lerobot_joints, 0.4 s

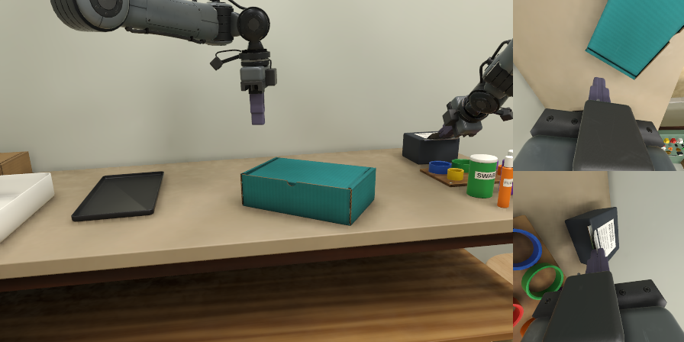R joints 5 39 -42 66 3 4 -47, 509 -347 96, 78 24 -57, 55 17 82, 0. L joints -21 15 -23 116 -47 -86 -16, 236 122 178, 7 0 -100, -100 0 -7, 0. Torso joints 713. Base. Camera -663 -88 317, 93 23 -28, 23 -97 -4
{"right_j1.pos": 4.6, "right_j2.pos": 39.3, "right_j3.pos": -41.6, "right_j4.pos": 65.8, "right_j5.pos": 2.7, "right_j6.pos": 4.4, "right_j7.pos": -47.4, "right_grip.pos": 0, "left_j1.pos": -21.4, "left_j2.pos": 15.2, "left_j3.pos": -22.9, "left_j4.pos": 116.3, "left_j5.pos": -47.2, "left_j6.pos": -85.9, "left_j7.pos": -15.6, "left_grip.pos": 0, "t1.pos": 713.4, "forward.pos": 0.0, "left.pos": 0.0, "turn_left.pos": 0.0}

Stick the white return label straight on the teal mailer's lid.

{"right_j1.pos": -3.5, "right_j2.pos": 48.4, "right_j3.pos": -38.3, "right_j4.pos": 85.4, "right_j5.pos": 4.3, "right_j6.pos": -5.6, "right_j7.pos": -44.0, "right_grip.pos": 0, "left_j1.pos": -21.5, "left_j2.pos": 15.1, "left_j3.pos": -22.8, "left_j4.pos": 116.4, "left_j5.pos": -47.3, "left_j6.pos": -85.9, "left_j7.pos": -15.7, "left_grip.pos": 0, "t1.pos": 713.3, "forward.pos": -0.3, "left.pos": 0.2, "turn_left.pos": 0.0}
